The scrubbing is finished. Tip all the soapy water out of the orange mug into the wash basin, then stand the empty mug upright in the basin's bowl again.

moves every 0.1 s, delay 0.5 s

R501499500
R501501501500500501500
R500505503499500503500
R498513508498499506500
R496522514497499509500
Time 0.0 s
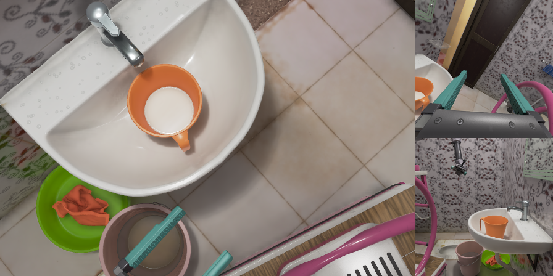C582 R497636239568507573568457440080e454539164

R494532520496498512500
R492541525495497515500
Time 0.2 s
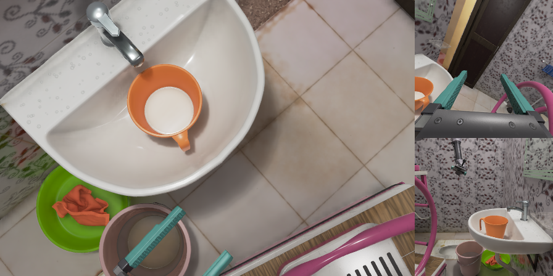C582 R497636239568507573568457440080e454539164

R491548529494497519500
R491551532493497520470e500513540
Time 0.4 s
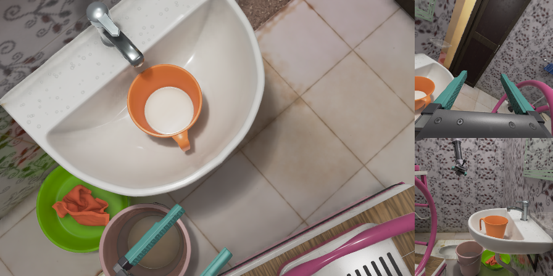C582 R496639241567511573570459441080e453539166

R491553534493497521500
R492553534493497521500
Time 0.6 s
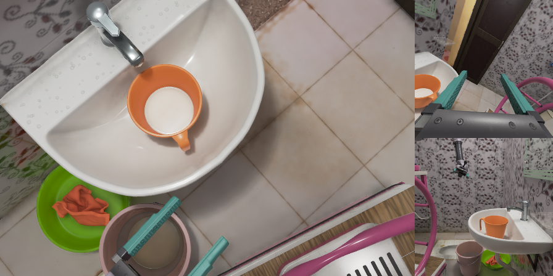C582 R495646245565518573574464443080e453541170

R493553534492496522500
R494551535492496521500e506520543
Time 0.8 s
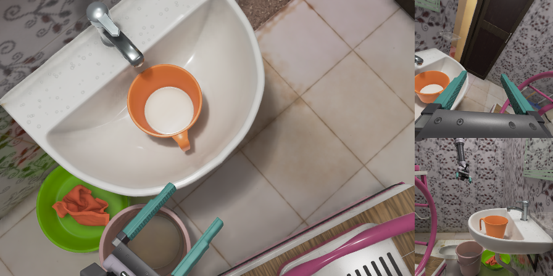C582 R493656251561529574579471446080e452544176

R496549534493497521500e510521548
R498547533493497520500e515521552
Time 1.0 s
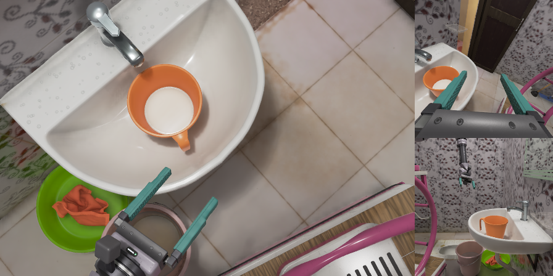C582 R491667258554541573584481449080e452548185

R500541530494497516500e517522550
R502535527496498511500
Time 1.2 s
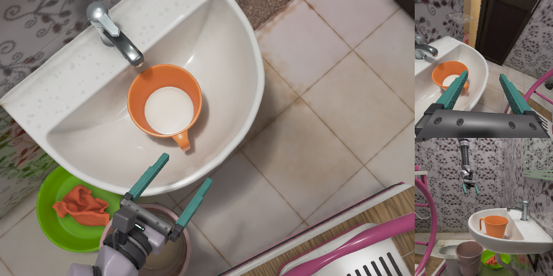C582 R489676264548549573586489450060e452550189

R503526521498498506500
R504517515500499503500
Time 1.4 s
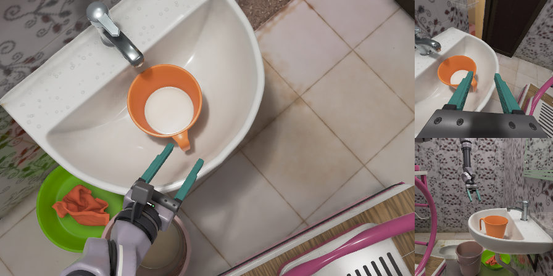C582 R488687271539559571588499453050e453555197

R502508508
R501502503
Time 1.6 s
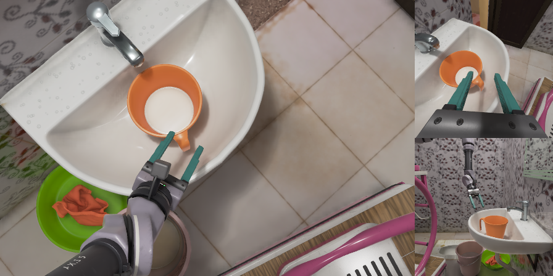C582 R488699280527568568588510454050e458562213

hold
hold
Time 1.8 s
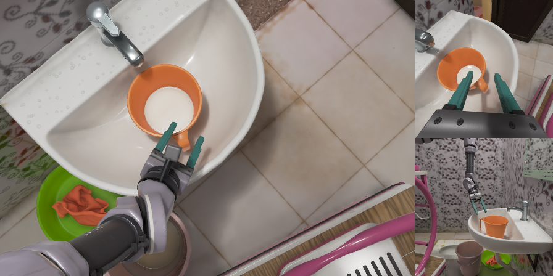C582 R488704283524570567588513455050e459564217

hold
hold
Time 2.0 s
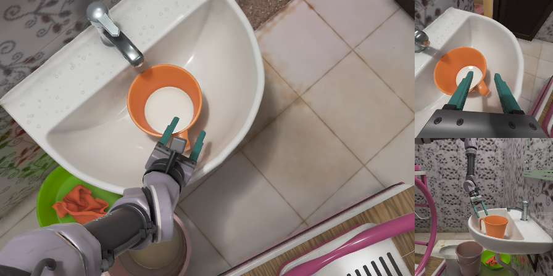C582 R489707286523570567588514455050e461568221

R501498499
R501497499
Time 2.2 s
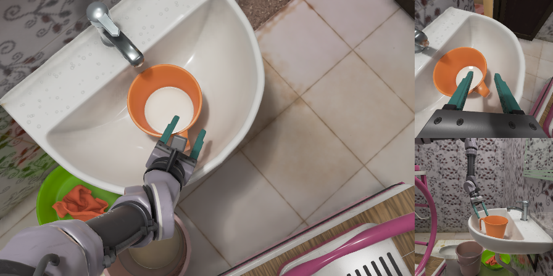C582 R489708287523570567588515455050e461569222

hold
R501498499
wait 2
R502502502
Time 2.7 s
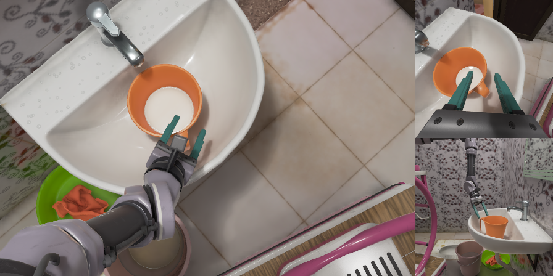C582 R489707287523570567588515455050e461568222

R503507506
R505514513
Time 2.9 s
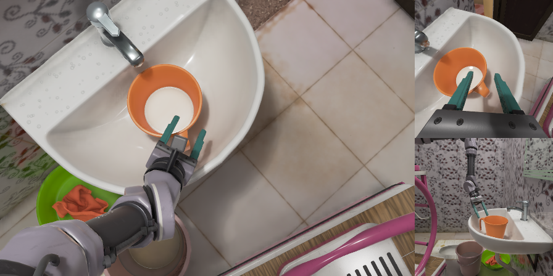C582 R489707286523570567588515455050e461568222

R506520518500500499500
R507523521
R507522520
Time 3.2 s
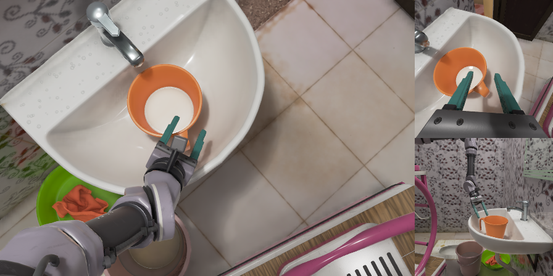C582 R489707287522570567588515455050e461569222

R507515515
R503509509500500500460
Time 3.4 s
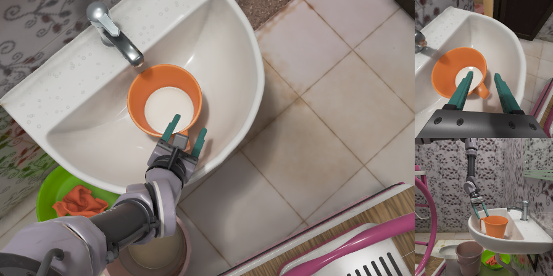C582 R489709288522570567588515455050e462570223

R501504504500500501460
R501501501500500501460
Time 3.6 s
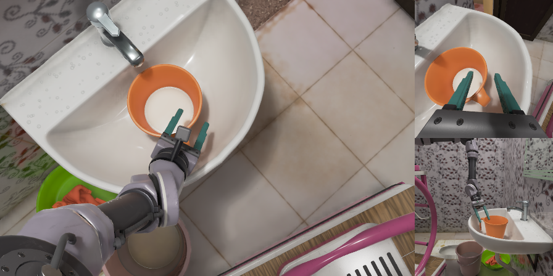C582 R491716293523570567588514455050e463578226

R502499500
hold
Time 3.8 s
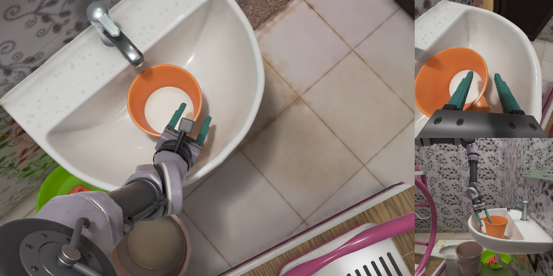C582 R492719297523570567588514455050e464580228

R501499500500500500480
hold
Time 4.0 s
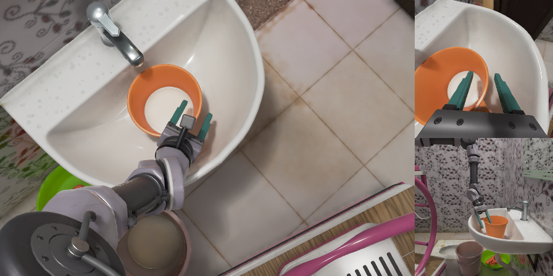C582 R492721298523570567588514455050e465583229

hold
hold
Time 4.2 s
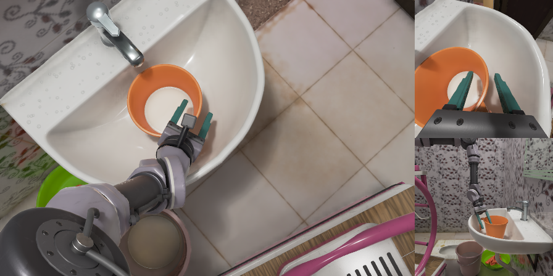C582 R492721298523570567588514455036e465583230

R501495499
R501491499
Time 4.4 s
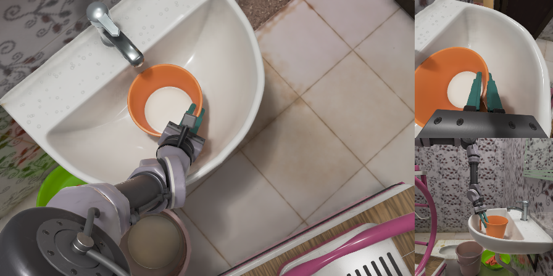C582 R493721298523570567588514455008e465583230

R502484498
R503481496
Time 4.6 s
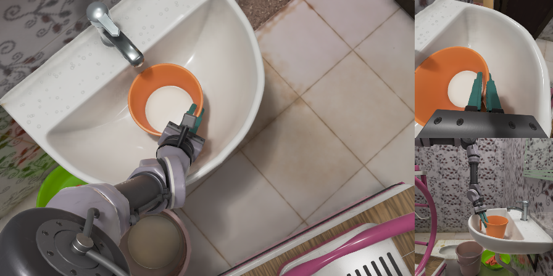C582 R493721298523570567588514455008e465583230

R504482496
R504488496
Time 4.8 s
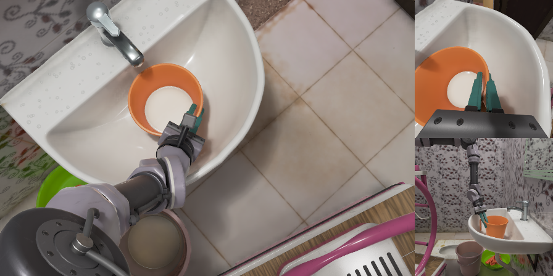C582 R493721298523570567588514455008e465583230

R503493497
hold
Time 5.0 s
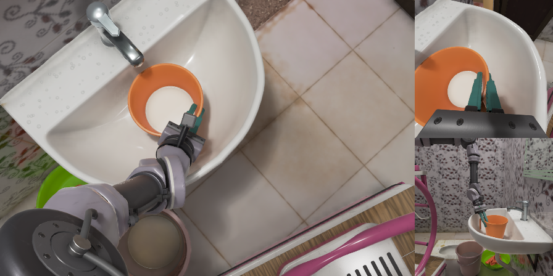C582 R493719298523571567588513455008e465582230

hold
hold
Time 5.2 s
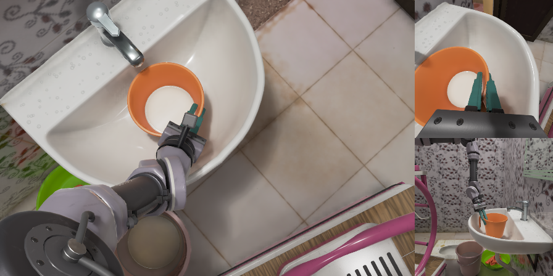C582 R494715297523570567588514455008e465577229

hold
hold
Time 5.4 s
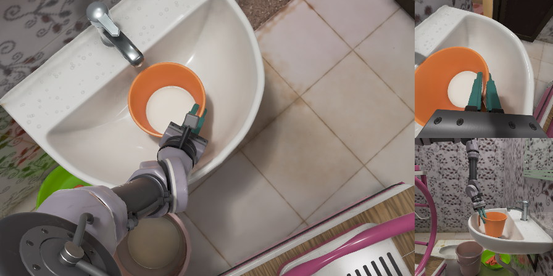C582 R494713297523570567588513455008e465576229

R501499500
hold
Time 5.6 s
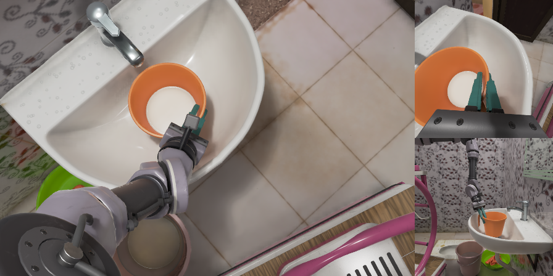C582 R494713296523570567588513455008e465575229

hold
hold
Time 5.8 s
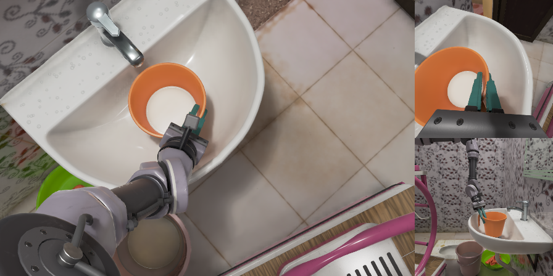C582 R494713296523570567588513455008e465575229

R501496502500499499500
R503494504500497496500
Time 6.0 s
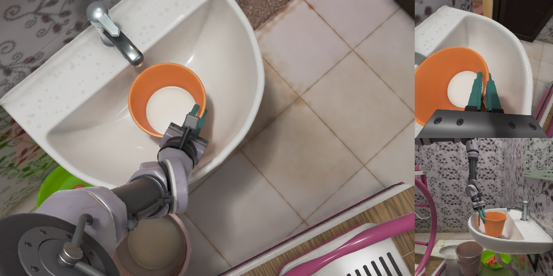C582 R494713296523570567588513455008e465575229

R506492508499495491500
R509490512499493486500
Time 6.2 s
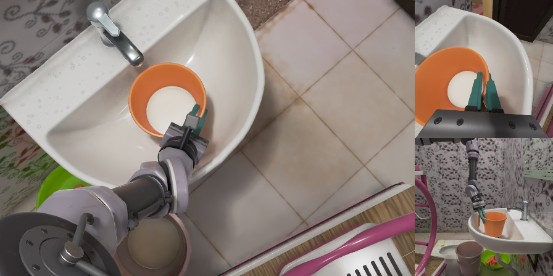C582 R494714296523570567588513455008e465576229

R509486516499489480500
R511483519499487476500
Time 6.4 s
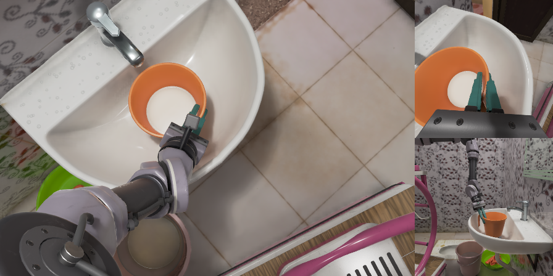C582 R494714297523570567588513455008e465576229

R509482520498486474500
R508483520498486474500e484527473
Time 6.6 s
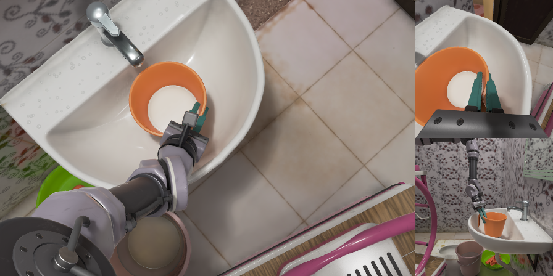C582 R495713298525570567590509458008e465576228

R504484518498487475500e490524481
R503486516498488477500e495519489
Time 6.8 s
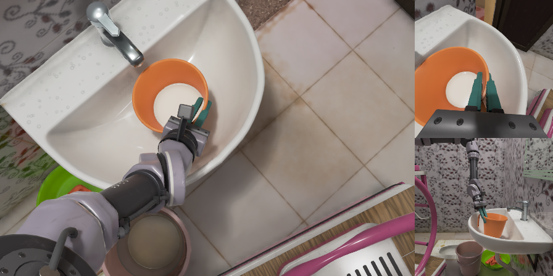C582 R497711301530567568593497463008e462577225

R499488513499489479500e497514494
R497490511499490482500e499512496
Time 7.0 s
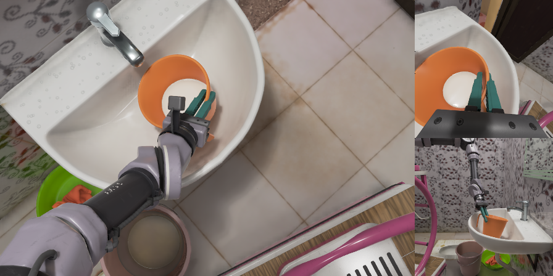C582 R500707305535563570594478472008e457582218

R497492508499492485500
R497493506499493488500
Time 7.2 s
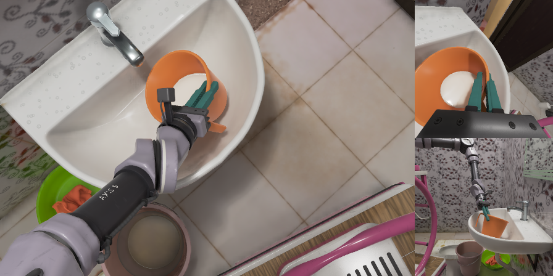C582 R501704309540557572590460482008e454587212

R497495504499495490500
R497496503499496492500
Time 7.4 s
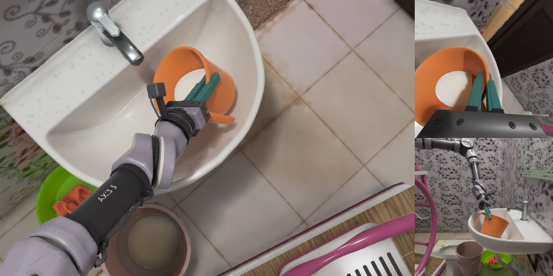C582 R501701313543550575581442492008e452593209

R497497503499496493500
R497496502499496493500
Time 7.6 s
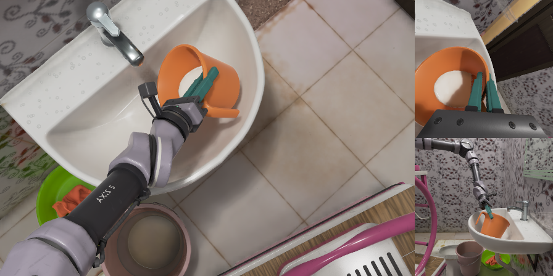C582 R500700315544546577576435496008e452594209

R497496502499496493500
R497497501500497494500
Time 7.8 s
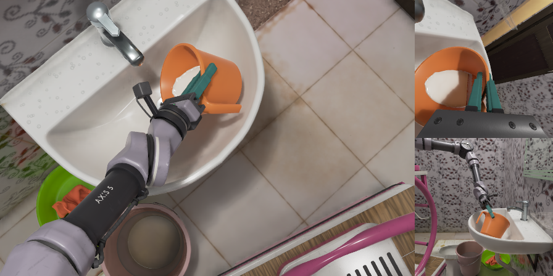C582 R500699316544543579570429500008e452595208

R498497501500497495500
R497497501500497495500
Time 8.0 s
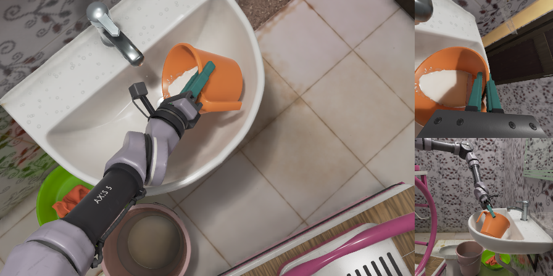C582 R499699316544541579566425503008e452596208

R497497501499497495500
R497498501499497495500
